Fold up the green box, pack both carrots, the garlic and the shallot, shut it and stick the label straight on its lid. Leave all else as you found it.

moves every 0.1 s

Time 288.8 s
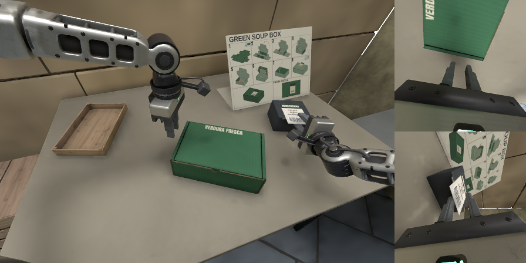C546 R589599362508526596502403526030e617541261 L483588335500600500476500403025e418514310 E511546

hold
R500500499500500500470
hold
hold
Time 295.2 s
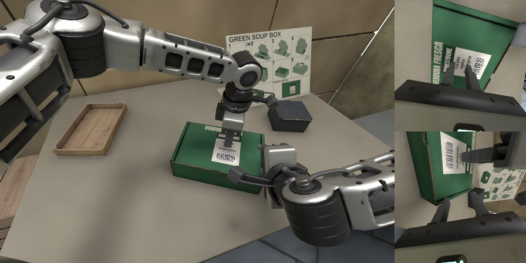C546 R542588312507563578490423563050e606530277 L523595332500600501476500403025e455521316 E511546

R511499502493489508500e535485460 L496499483
R511499500494489508500e532485458 L495502483
R510499499494489509500e527489457 L496504484
R510499499493489509500e523492457 L497510489
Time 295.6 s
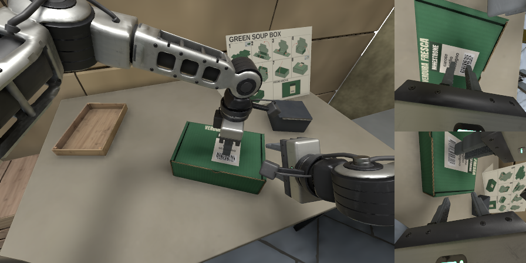C546 R547588313487570571488428568050e620524259 L521595324500600501476501403025e453518316 E511546

R513498501494490507500e520494459 L499515495
R523496503500494502500e516506459 L500511498
R535496505505498497500e514513457
R542497505504498495500e512512454 L500501500
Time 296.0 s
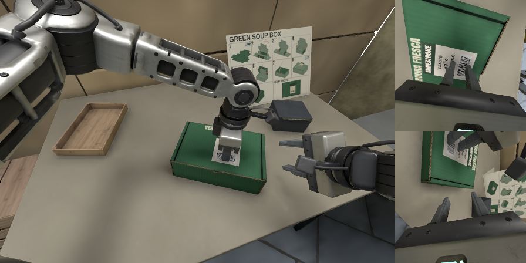C546 R557586314478570568484429568050e627525240 L521599323500600501476501403025e454519316 E511546

R540496505501496495500
R525497504
R508499502499499499500
hold
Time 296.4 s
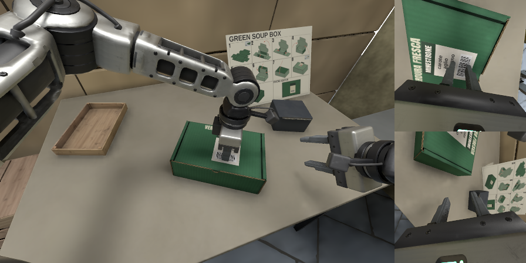C546 R568585315478570568479429567050e629527229 L521599323500600501476501403024e453519316 E511546

R500500500
hold
L500498500500500500526
L498480500500497500500
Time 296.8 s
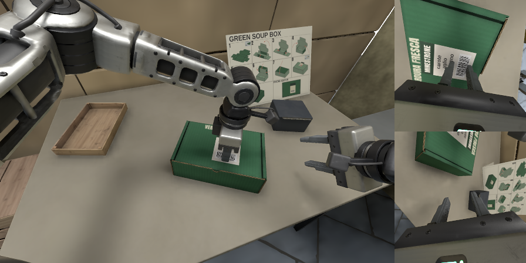C546 R568585315479571567479429567050e629526229 L521598323500600501476501403045e453519316 E511546

L493462502500494500500
L478463503499492500500
L463476505499492500500e463482496
L454487508500493500500
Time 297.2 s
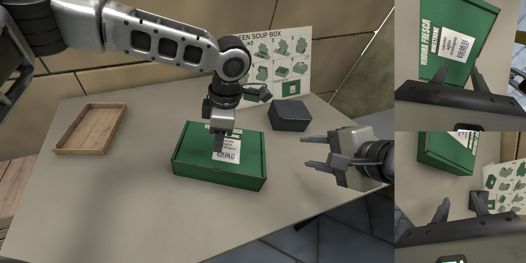C546 R568585315479571567479429567050e629526229 L512585324500600500487500401051e443511315 E511546

L451492508500492500500
L450494507500492500500
L449494508500493501500e454495486
L449494508500493501500
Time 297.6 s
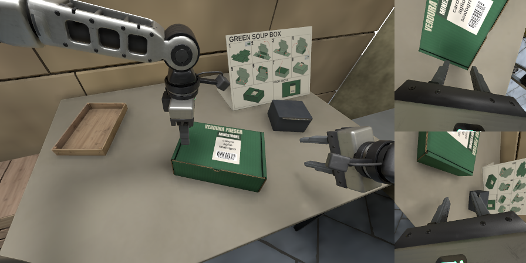C546 R568585315479571567479429567050e629527229 L490582328500600501498501400051e422509310 E511546

L450494507500492500500
L450495508500492500500
L454495507499493501500
L472497504499496501500
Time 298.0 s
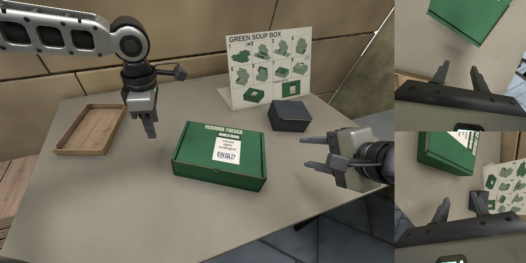C546 R568585315479571567479429567050e629527229 L469580331500600500509500400051e404511302 E511546

L491499502
hold
hold
L500500500
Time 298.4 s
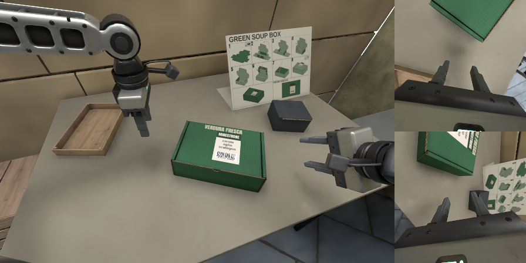C546 R568585315479571567479429567050e629527229 L466579331500600500510500401051e402512301 E511546

hold
hold
hold
hold
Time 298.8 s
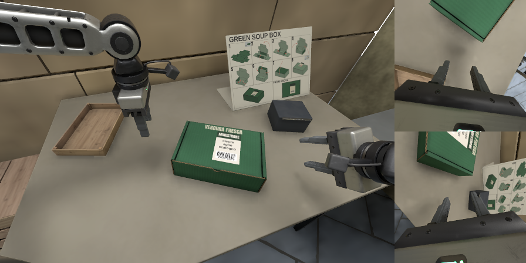C546 R568585315479571567479429567050e629527229 L466579331500600500510500401051e402512301 E511546

hold
hold
hold
hold
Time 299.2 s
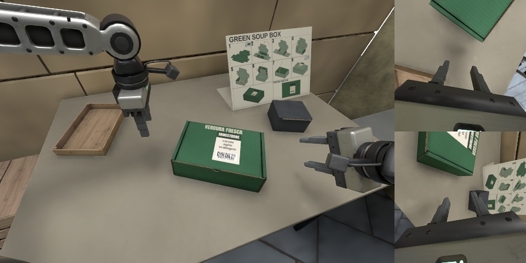C546 R568585315479571567479429567050e629527229 L466579331500600500510500401051e402512301 E511546

done
